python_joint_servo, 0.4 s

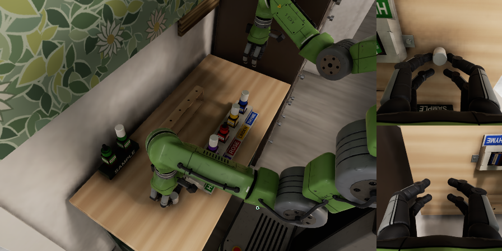R joints 23 -15 50 75 126 140 12, 433 -348 138, 0 0 -100, -2 100 0, 34, tips 19 -25 147, 18 25 147, -18 25 146, -18 -25 146. L joints 11 -4 7 94 139 121 38, 419 263 26, 0 0 -100, -1 100 0, 23, tips 19 20 146, 18 -19 146, -18 -18 145, -18 17 145. Torso joints 839. Base. Camera 208 511 763, 32 -53 -78, -84 -54 2
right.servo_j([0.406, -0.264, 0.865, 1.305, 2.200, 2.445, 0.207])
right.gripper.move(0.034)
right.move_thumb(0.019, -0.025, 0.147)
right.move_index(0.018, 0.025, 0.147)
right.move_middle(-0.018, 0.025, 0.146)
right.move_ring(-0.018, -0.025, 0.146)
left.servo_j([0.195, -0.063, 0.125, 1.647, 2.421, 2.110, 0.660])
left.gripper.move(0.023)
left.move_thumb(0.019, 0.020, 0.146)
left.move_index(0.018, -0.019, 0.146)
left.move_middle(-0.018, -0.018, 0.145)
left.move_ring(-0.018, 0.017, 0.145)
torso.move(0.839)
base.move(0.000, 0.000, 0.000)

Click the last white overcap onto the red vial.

left.servo_j([0.194, -0.075, 0.152, 1.672, 2.385, 2.171, 0.625])
left.gripper.move(0.006)
left.move_thumb(0.019, 0.004, 0.140)
left.move_index(0.018, 0.003, 0.137)
left.move_middle(-0.018, 0.001, 0.138)
left.move_ring(-0.018, -0.001, 0.138)
